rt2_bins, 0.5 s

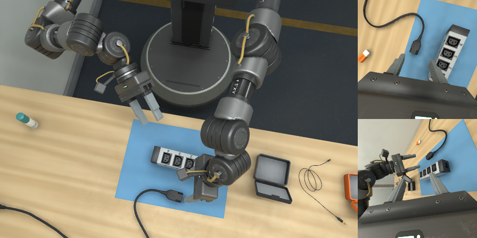R 618 -16 172, 69 59 -41, 6 -62 -78, 62. L 773 122 87, 23 -38 -90, -97 -11 -21, 63. Camera 850 109 955, -30 -6 -95, -18 98 0

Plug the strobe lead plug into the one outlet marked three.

0 128 128 128 128 128 128 111 133 120 110 127 130 131 116
